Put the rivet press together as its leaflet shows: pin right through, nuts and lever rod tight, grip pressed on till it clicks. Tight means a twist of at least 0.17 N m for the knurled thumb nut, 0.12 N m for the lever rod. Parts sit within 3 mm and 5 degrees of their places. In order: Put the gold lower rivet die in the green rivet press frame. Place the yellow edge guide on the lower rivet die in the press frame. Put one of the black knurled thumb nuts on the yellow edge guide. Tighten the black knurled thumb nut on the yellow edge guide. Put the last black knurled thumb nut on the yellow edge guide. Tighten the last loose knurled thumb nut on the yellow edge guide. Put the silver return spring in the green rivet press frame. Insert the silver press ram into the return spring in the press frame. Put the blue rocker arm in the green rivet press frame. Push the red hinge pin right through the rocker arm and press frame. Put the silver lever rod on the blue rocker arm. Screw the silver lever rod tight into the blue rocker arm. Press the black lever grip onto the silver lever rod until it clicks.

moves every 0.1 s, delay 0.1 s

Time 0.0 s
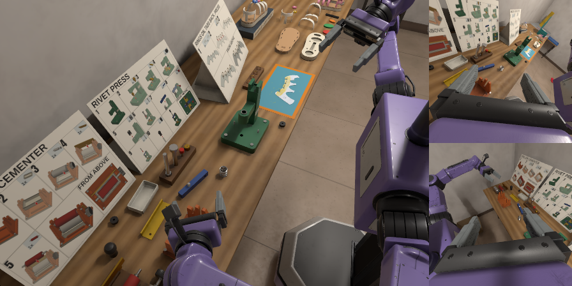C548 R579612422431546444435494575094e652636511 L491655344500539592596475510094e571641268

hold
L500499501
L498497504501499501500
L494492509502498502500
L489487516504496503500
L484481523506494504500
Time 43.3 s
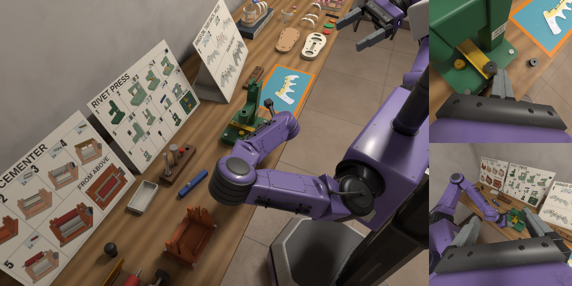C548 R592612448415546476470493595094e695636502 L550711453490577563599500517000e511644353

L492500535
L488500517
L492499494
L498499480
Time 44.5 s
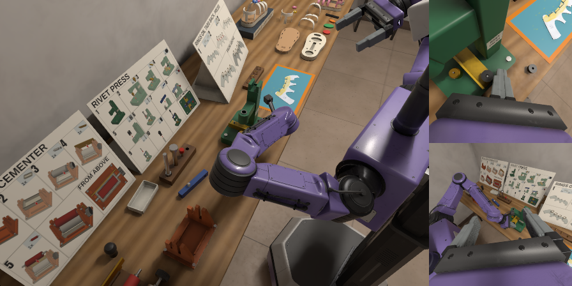C548 R593612449415546476470494595094e695635502 L549711461489578562599500517000e512643359

L492499494
L499499480
L502500472
L502500469
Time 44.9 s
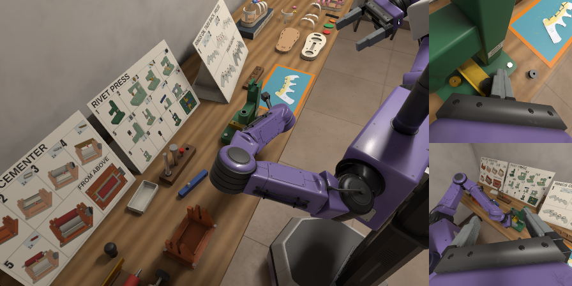C548 R593612449414546476470494595094e695636502 L548711458490577562599500516000e511644355

L504500478
L507500491
L505500515
L500500535
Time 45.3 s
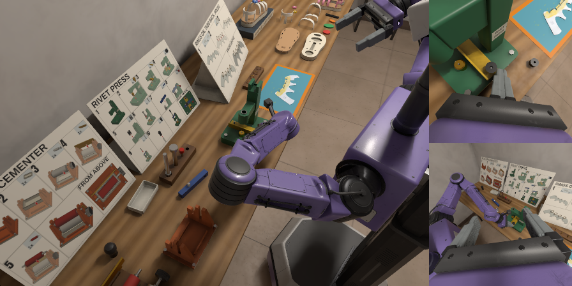C548 R592612448415546476470494595094e695636502 L550711454490577563599500517000e511643353

L491500533
L487500516
L491499494
L499499481
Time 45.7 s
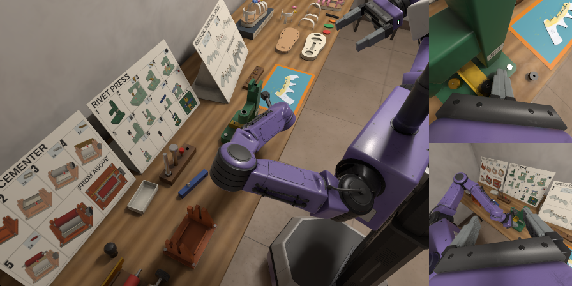C548 R593612449415546476470494595094e695636502 L547711461490578562599500516000e511643358

L503499474
L502499472
L505499478
L508499490
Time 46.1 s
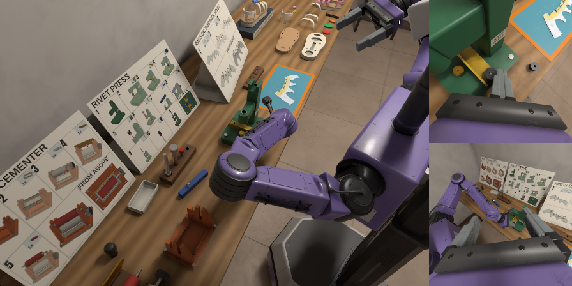C548 R593612449415546476470494595094e695636502 L549711453490577563599499516000e511644351

L505499512
L501500530
L498501529
hold
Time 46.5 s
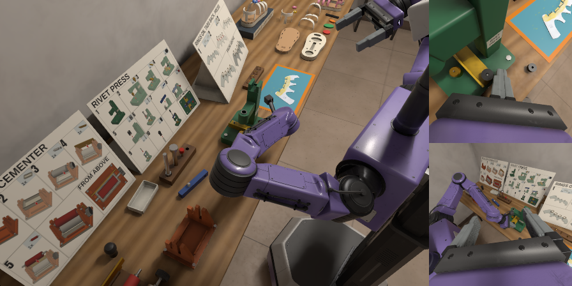C548 R593612449415546476470494595094e695635502 L549711460489578562599500517000e512643358

hold
L500499500
hold
L499500501
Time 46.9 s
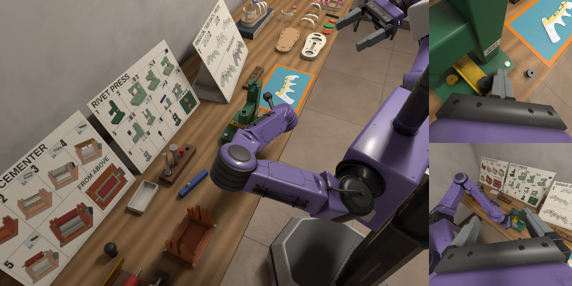C548 R593612448415546476470493595094e695636502 L549711461489578562599500517000e512643359

L495500499
L491500496
L493499492
L497500487
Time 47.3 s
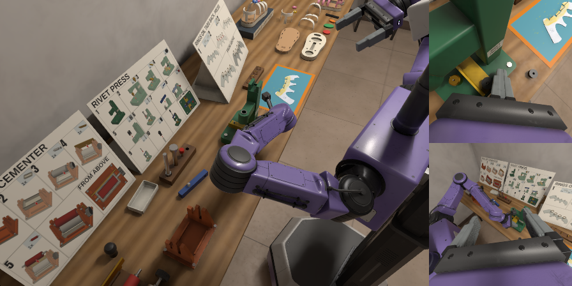C548 R593612449415546476470494595094e695636502 L548711460490577562599500516000e511643357

L500500481500499500500
L501500476
L505499480
L508499490
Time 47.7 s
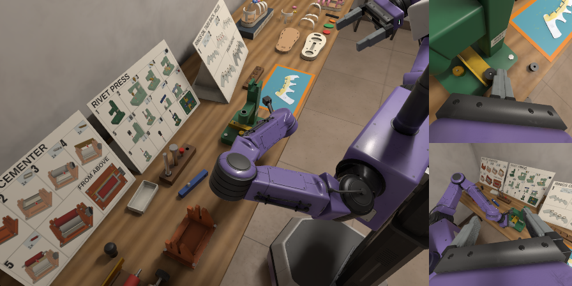C548 R593612449415546476470494595094e695636502 L549711454490577563599499517000e511644352

L505499511
L501500528
L494501527
L490500513
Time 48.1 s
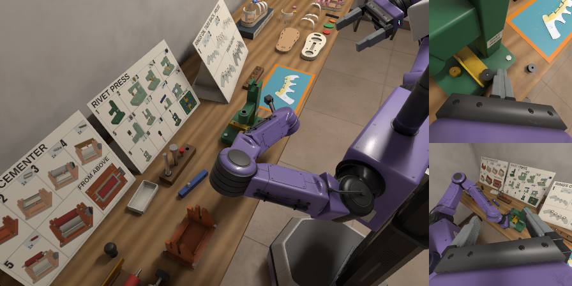C548 R593612449415546476470494595094e695635502 L549711460489578562598500517000e512643358

L492499497
L496499487501500500500
L500500481
L501500477
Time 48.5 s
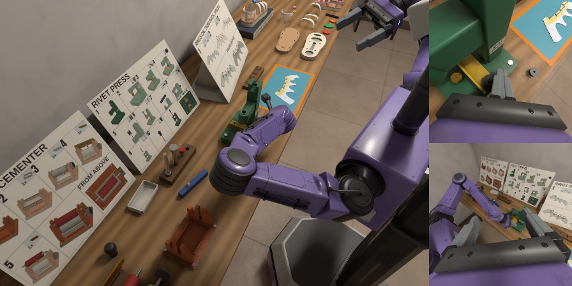C548 R593612449414546476470494595094e695636502 L548711458490577563599500517000e511644355

L505500481
L507500490
L506500511
L501500528
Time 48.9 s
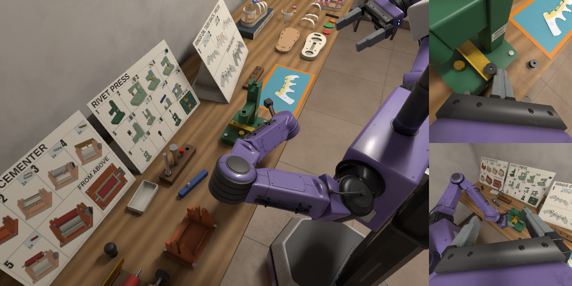C548 R592612448415546476470493595094e695636502 L550711454489577563598500517000e511643353

L494500526
L490499512
L492499496
L496499488
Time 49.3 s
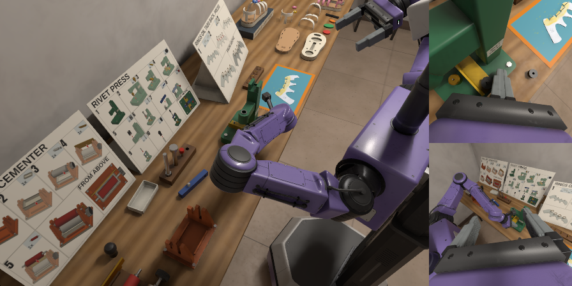C548 R593612449415546476470494595094e695636502 L548711460490577563599500517000e511643357

L499500482
L500500476
L504500479
L508500487
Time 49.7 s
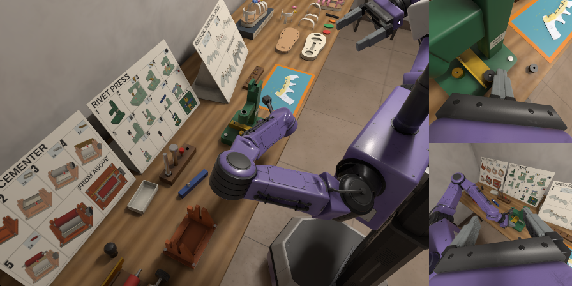C548 R593612449414546476470494595094e695636502 L549711455490577563599499517000e511644352

L505500508
L501500526
L495500525
L492500510
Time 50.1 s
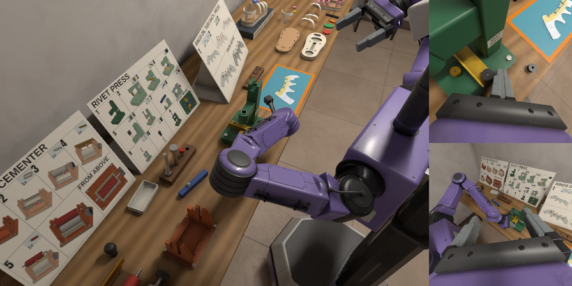C548 R593612449415546476470494595094e695635502 L549711459489577562598500517000e512643358

L487499497
L485499491
L487499488
L489500483
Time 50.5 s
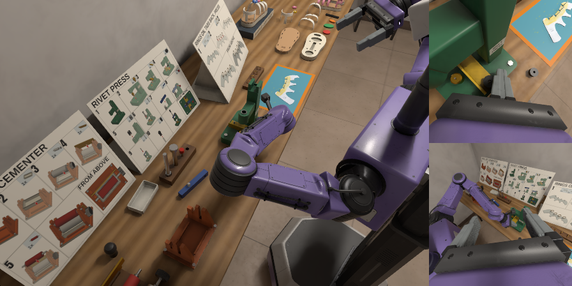C548 R594612450414546476470494595094e695636501 L548711459491577563599499516000e511644355

L489500482
R495499494 L489500483
hold
R495499493
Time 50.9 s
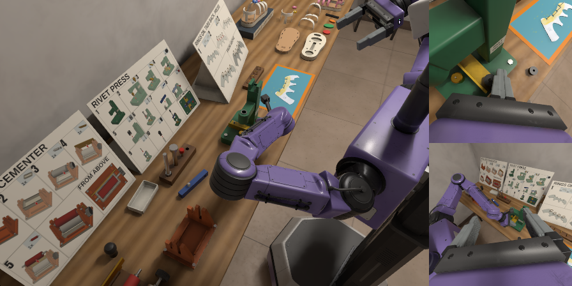C548 R594612450414546476470494595094e695635501 L548711459492576565599498514000e510645352

hold
L489500486
R496499494 L493500491
R497499494 L498500496
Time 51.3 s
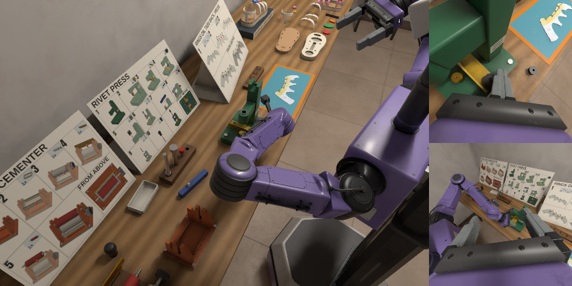C548 R593612450414546476470494595094e695635502 L548711458492576565599498514000e511645352

L503500499
L506499500
L507490497
R501500501 L507479493
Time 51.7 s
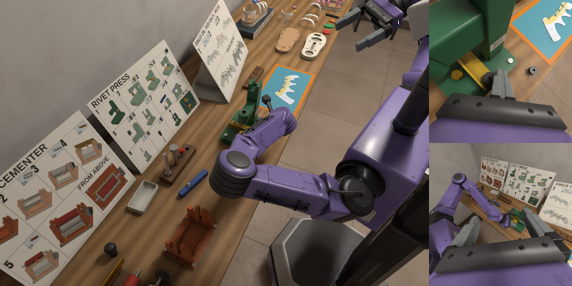C548 R592612448415546476470494595094e694635502 L549710458490577563598499517000e511643356

R502500501 L506468485
L507464480500502500500
L516470490500507500500
L526482506500514500500
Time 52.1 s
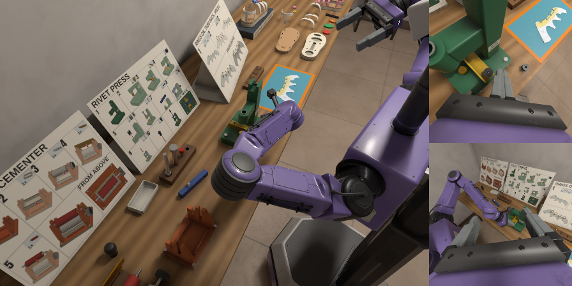C548 R593612448415546476470494595094e695636502 L552699453491577563599500515000e513638349

L535497525499520500500e501501529
L538509536499523500540
R499500501 L537519539500523500540
L532526536501519500540
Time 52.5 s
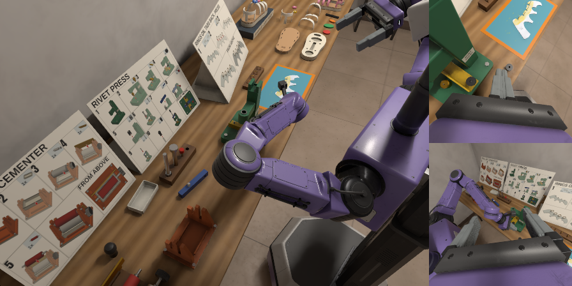C548 R593612449415546476470494595094e695636502 L564700463506578563600500490031e513639362

L522530527501513500510
L512529518
L504521509
hold
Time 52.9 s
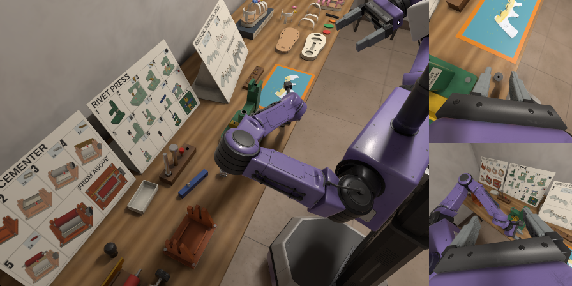C548 R593612449415546476470494595094e695636502 L570710471513577562598500479041e514644372

hold
hold
hold
L500507502500500499500
L500514504
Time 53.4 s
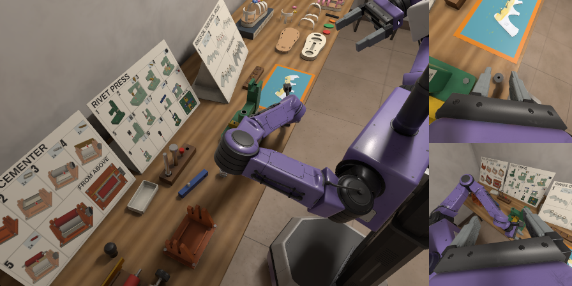C548 R593612449415546476470494595094e695636502 L570711471513577562598500479041e514645372

L501520506499500499500
L501519506
L501514504
hold
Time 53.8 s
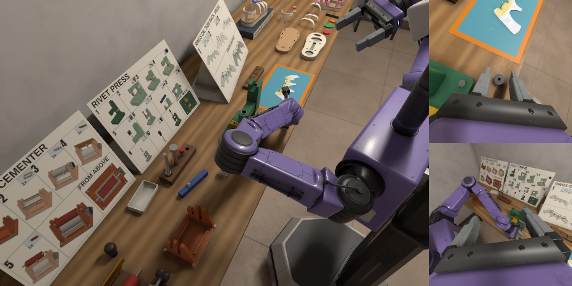C548 R593612449415546476470494595094e695636502 L570717473514578561598499479041e514648375

hold
L500500500500500500472
hold
hold
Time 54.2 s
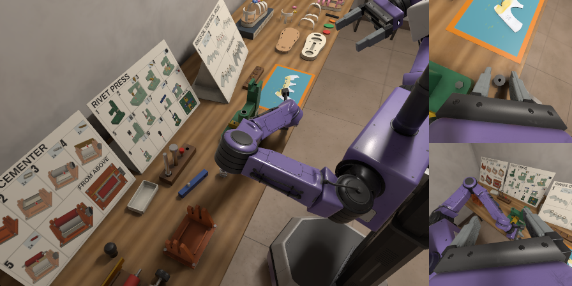C548 R593612449415546476470494595094e695636502 L570718473514578561598499479024e514648376

hold
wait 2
L500486500
L500471500500501500500
L499454499500503500500
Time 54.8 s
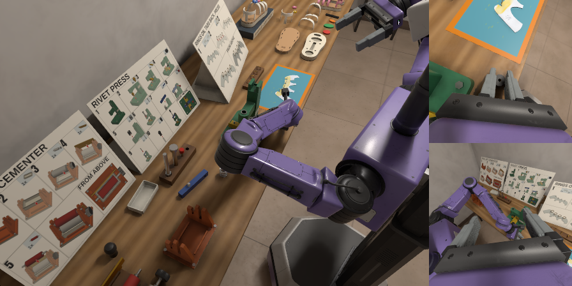C548 R592612449415546476470494595094e695636502 L570716473514578561598499479023e515646375

L498445499500505500500
L496437499500507500500
L496434499500509500500
L495432499500510500500
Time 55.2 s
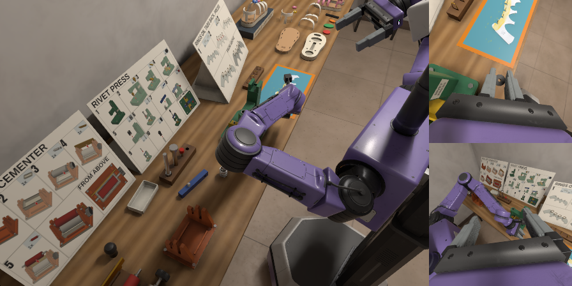C548 R593612449415546476470494595094e695636502 L569697473517578561596499473023e515638369

L496432498500511500500
L495432499500511500500
L494433499500512500500
L488435498500512499500
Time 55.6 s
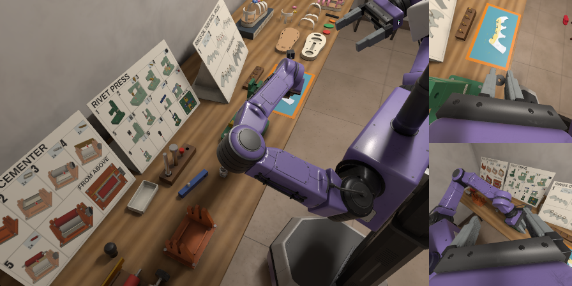C548 R593612449415546476470494595094e695636502 L568673472525578558592500461023e517633365

L480438496500512499500
L466447494500512500500
L454458493500513500500
L444471492500513500500
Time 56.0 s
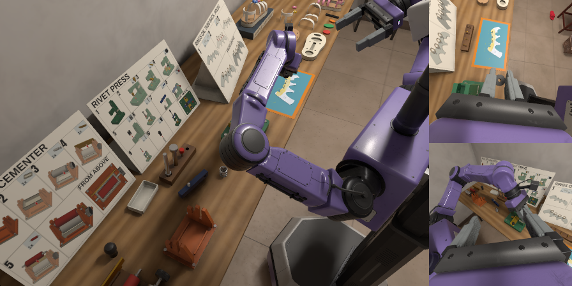C548 R593612449415546476470494595094e695636502 L560653471533578554586499448023e517631363

L439482491500512500500
L436491491500511500500
L435498490500511500500
L439512491500512500500
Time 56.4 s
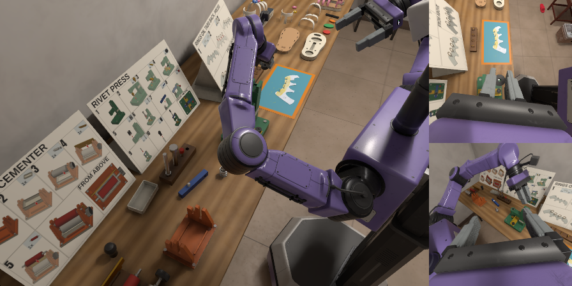C548 R593612449415546476470494595094e695636502 L539646468541577549577499437023e516633362

L445527491500513501500
L459545494499513501500
L473557495500513501500
L485565497500512501500
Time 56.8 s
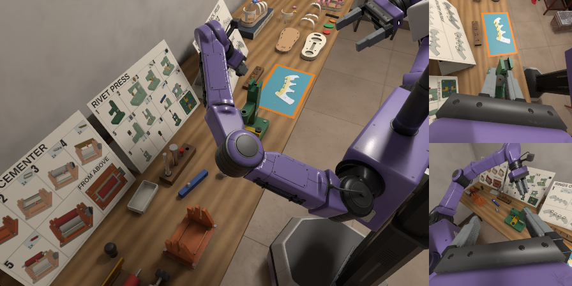C548 R593612449415546476470494595094e695636502 L521656465548577542567499425023e514639364

L491567497500511500500
L494567498500511500500
L495566498500510500500
L497562499500509500500
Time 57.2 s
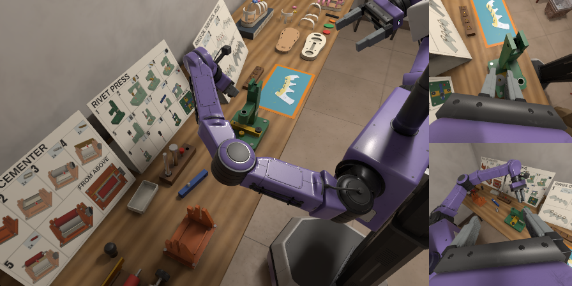C548 R593612449415546476470494595094e695636502 L518679464553577535556499417023e511649365

L499555499500508501500
L504548502500507501500
L508541504500505501500
L516534508499503500500
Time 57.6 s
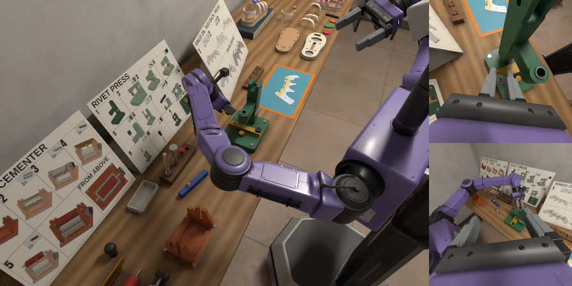C548 R593612449415546476470494595094e695636502 L518698464556577530547499412023e511656368

L520525510
L517514508
hold
L502501501501500500500
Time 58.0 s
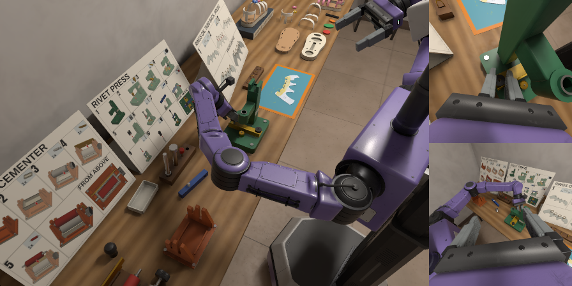C548 R593612449415546476470494595094e695636502 L524706467556578528546499411023e511659370

R500500499
hold
hold
L499500499
L499501499
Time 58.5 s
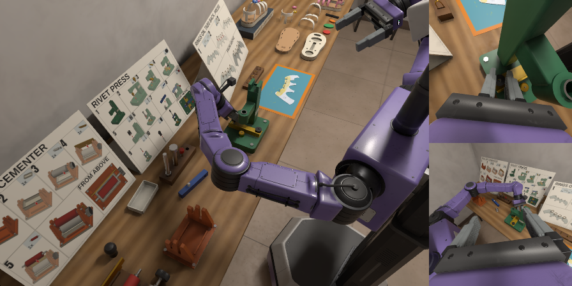C548 R593612449415546476470494595094e695636502 L524706467557577528546499411023e511659370

L499503499
L500504499
L500505499
L500505500
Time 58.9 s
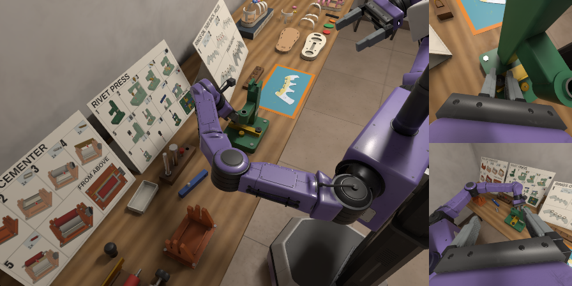C548 R593612449415546476470494595094e695636502 L523707467557577528546499411023e511660370

L500505500
L500505500
hold
hold
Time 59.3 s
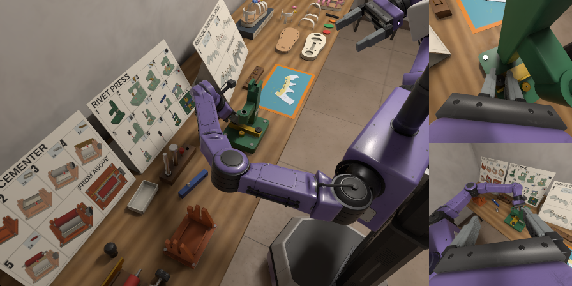C548 R593612449415546476470494595094e695636502 L524709467557577528546499411023e511660370

hold
hold
L500501500500500500515
L500501500500500500506
hold
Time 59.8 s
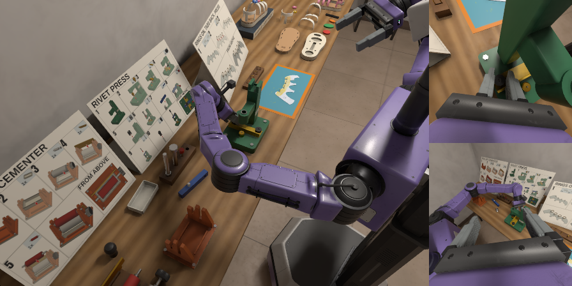C548 R593612449415546476470494595094e695636502 L523709467557577528546499411030e511661370

hold
L500497500
L500493500
L500490500
L500489500
